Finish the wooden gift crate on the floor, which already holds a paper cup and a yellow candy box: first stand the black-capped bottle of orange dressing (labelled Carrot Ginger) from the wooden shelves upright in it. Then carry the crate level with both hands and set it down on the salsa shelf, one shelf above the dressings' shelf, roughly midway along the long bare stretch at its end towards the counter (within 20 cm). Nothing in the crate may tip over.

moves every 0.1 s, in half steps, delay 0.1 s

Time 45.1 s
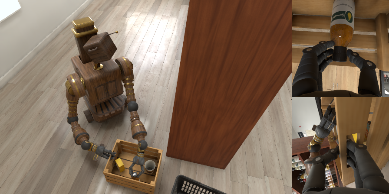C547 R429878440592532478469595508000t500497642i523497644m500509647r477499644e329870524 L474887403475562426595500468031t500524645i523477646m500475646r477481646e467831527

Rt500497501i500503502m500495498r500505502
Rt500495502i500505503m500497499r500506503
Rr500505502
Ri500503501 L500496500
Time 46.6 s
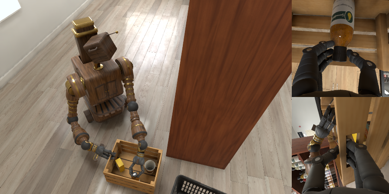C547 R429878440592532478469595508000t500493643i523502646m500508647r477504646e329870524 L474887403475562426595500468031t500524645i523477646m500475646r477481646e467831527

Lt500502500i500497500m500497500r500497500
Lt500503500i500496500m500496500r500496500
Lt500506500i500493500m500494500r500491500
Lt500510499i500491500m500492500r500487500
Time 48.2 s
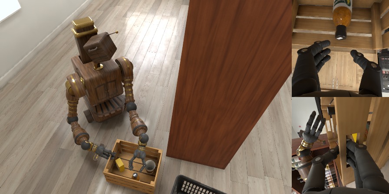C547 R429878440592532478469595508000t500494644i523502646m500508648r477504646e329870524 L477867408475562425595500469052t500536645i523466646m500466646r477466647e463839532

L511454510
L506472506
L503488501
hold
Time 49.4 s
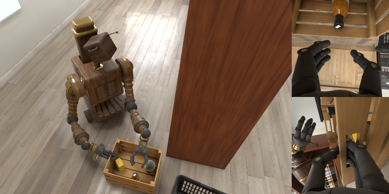C547 R429878440592532478469595508000t500494644i523502646m500508648r477504646e329870524 L480857411475562426595500468052t500536645i523466646m500466646r477466647e464839532

L525512510503478517500t500489500i500510500m500510500r500511500
L537520515506466529500t500494499i500503500m500503500r500503499
L544522518507456538500t500498500i500502500m500502500r500503500
L544526518510448543500t500495500i500505500m500504500r500504500
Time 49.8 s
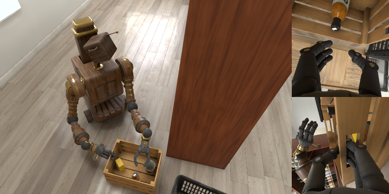C547 R429878440592532478469595508000t500494644i523502646m500508648r477504646e329870524 L488861414481561423597521493042t500530644i523471646m500471646r477471646e466843536

L539528514512444547500i500505500
L534528510512442547500t500496500r500505500
L530528507512442547500t500496500
L527526502509442546500t500488497i500506499m500506499r500506499
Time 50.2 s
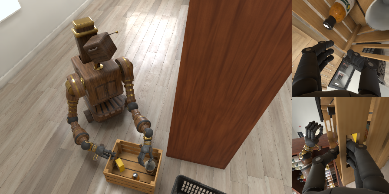C547 R429878440592532478469595508000t500494644i523502646m500508648r477504646e329870524 L496867416493563423577552536034t500527645i523475646m500475646r477476647e466846538

L527526498505440546500t500497500i500501500m500501500r500502500
L527522498499438545500t500501500r500499500
L528518497495436541500r500498500
L532516495487438541500
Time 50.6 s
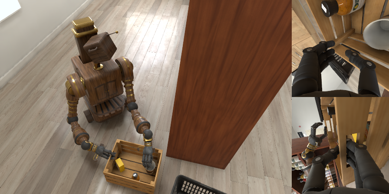C547 R429878440592532478469595508000t500494644i523502646m500508648r477504646e329870524 L502872415508563423532572562029t500524644i523477646m500477646r477477646e465846539

L536510497479440539500
L542504500469442538500
L542498503463448535500
L539498509463458528500
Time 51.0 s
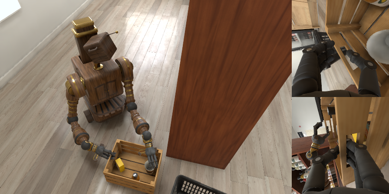C547 R429878440592532478469595508000t500494644i523502646m500508648r477504646e329870524 L512874415526551418483586548031t500525644i523477646m500477646r477477646e463850542

L532500511468468520500
L519514507481484512500
L506526501
L500518500
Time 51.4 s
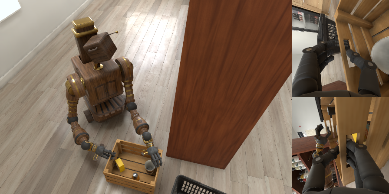C547 R429878440592532478469595508000t500494644i523502646m500508648r477504646e329870524 L516875416533541415469590531031t500525644i523477646m500477646r477477646e463852545

L500504500500498500500
hold
hold
L504500491
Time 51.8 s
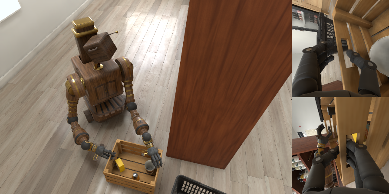C547 R429878440592532478469595508000t500494644i523502646m500508648r477504646e329870524 L516877416534541415469590531031t500525644i523477646m500477646r477477646e463852545

L506498480
L507498477
L508500479
L510500478
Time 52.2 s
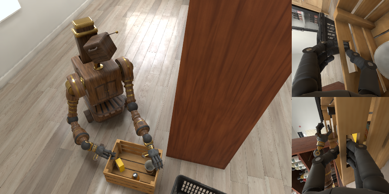C547 R429878440592532478469595508000t500494644i523502646m500508648r477504646e329870524 L518877412534541415469590531031t500525644i523477646m500477646r477477646e465849542

L510498478
L508498479
L507500481
hold
